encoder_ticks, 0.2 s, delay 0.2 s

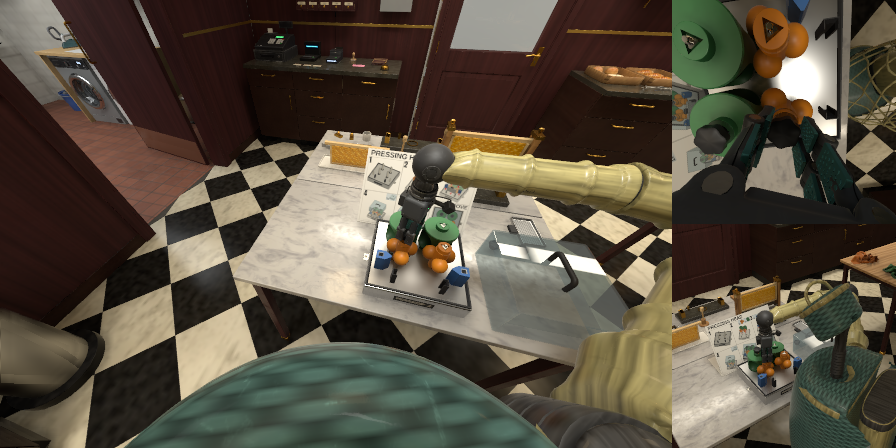R joints 103 66 79 131 95 87 -161, 545 -265 194, 0 0 -100, -72 70 1, 35. Torso joints 630. Base. Camera 130 -9 698, 68 -7 -73, -10 -100 0
3225,2801,2942,3544,3128,3039,216,35,630,0,0,2048

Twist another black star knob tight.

3223,2803,2944,3544,3127,3038,331,0,630,0,0,2048
